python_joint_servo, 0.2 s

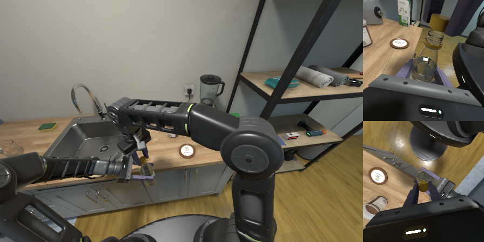R joints -47 29 6 89 -15 79 -167, 368 119 220, 0 0 -100, -70 72 0, 31. L joints 12 15 -12 131 47 65 -146, 370 103 97, 1 -89 -46, -100 -1 0, 61. Torso joints 591. Camera 56 -10 698, 74 -11 -66, -14 -99 0
right.servo_j([-0.822, 0.499, 0.100, 1.556, -0.262, 1.382, -2.906])
right.gripper.move(0.031)
left.servo_j([0.205, 0.255, -0.210, 2.279, 0.821, 1.133, -2.546])
left.gripper.move(0.061)
torso.move(0.591)

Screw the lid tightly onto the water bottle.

right.servo_j([-0.817, 0.502, 0.101, 1.563, -0.267, 1.367, -2.917])
right.gripper.move(0.000)
left.servo_j([0.205, 0.253, -0.210, 2.280, 0.820, 1.135, -2.544])
left.gripper.move(0.051)
